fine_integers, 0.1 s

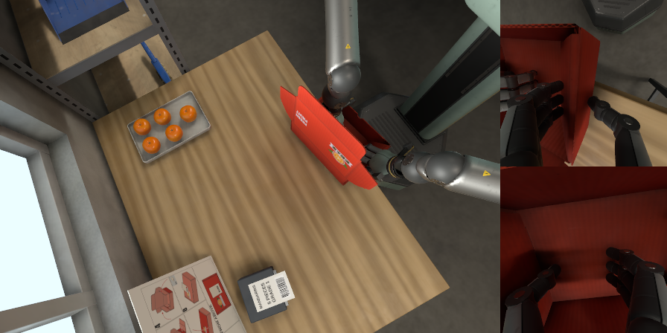R 533 -56 800, 1 1 -100, -11 99 1, 69, tips 0 -45 145, 23 42 146, 0 42 146, -23 43 146. L 497 126 827, 6 -37 -93, -16 91 -37, 36, tips 0 15 146, 23 -38 147, 0 -38 147, -23 -39 147. Base. Camera 860 210 1716, -4 -29 -96, -87 47 -11
53342,-5598,79993,-1753,31308,129,6944,0,-4471,14481,2303,4209,14614,0,4243,14629,-2303,4266,14646,49698,12612,82740,-2642,30425,-5878,3619,0,1541,14554,2303,-3825,14699,0,-3848,14682,-2303,-3850,14658,0,0,0

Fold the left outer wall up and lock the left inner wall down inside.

53252,-5819,79057,-1719,31320,-90,6877,0,-4485,14509,2303,4370,14663,0,4114,14656,-2303,4258,14667,49811,12885,82839,-2607,30177,-6764,1177,0,-412,13493,2303,-2519,14499,0,-2592,14482,-2303,-2594,14458,-15,5,3
